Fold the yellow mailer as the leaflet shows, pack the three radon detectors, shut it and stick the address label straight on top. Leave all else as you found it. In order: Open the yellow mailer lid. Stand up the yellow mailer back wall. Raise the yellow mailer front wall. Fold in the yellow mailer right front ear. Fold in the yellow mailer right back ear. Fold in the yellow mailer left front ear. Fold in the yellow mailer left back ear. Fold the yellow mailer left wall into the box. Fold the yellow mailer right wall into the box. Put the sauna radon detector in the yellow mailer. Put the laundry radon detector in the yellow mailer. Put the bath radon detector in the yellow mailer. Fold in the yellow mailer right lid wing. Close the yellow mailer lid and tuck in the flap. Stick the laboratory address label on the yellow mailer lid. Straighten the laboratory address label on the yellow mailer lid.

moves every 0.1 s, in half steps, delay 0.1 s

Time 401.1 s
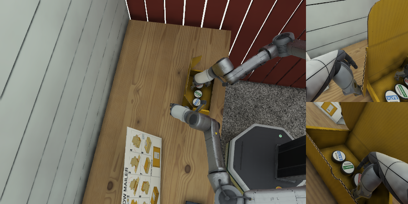C570 R543840392499600500401499486048t511506634i516593635m507547577r489544568e650790428 L513812351513593535595499468038t512487634i516413635m507453580r489457571e553753240

Rt500504500i500499500 Lt500499500
Rr500500501
Rt500503500m500500501 L508494488504500501500t500499500i500501500
Rt500503501i500500501r500500502 L522480463508502502500i500503500
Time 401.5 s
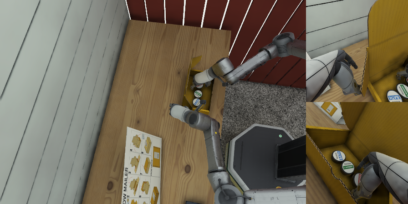C570 R543840392499600500401499486048t511506633i516593635m507547577r489544568e650790428 L514811350512592537595500468037t513486634i516413635m507453580r489457571e554754239

Rm500500502 L536466440513504504500m500500498r500500498
L544456428517506505500i500501500m500500501r500500501
L549444440514506509500t501497500i500502500m500500501r500500501e520492410
Rt500505500i500499500 L550426468504502514500r500500501e506476447
